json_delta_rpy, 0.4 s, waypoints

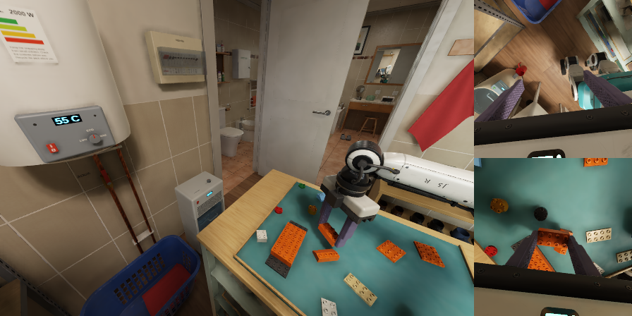R 356 -403 75, 0 -1 -100, -99 13 -1, 62. L 232 292 324, 0 0 -100, 0 -100 0, 128. Base. Head -20 29. Camera 156 -31 500, 83 -29 -48, -34 -94 0

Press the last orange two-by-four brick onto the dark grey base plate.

{"right": {"position": {"x": -1.4, "y": 118.8, "z": 0.6}, "rotation": {"roll": 0.4, "pitch": 0.5, "yaw": 25.5}, "grip": 0.39}, "left": {"position": {"x": 0.1, "y": 0.1, "z": 0.0}}, "base": {"forward": -0.1, "left": 0.0, "turn_left": 0.0}, "head": {"pan": 0.1, "tilt": 0.0}}
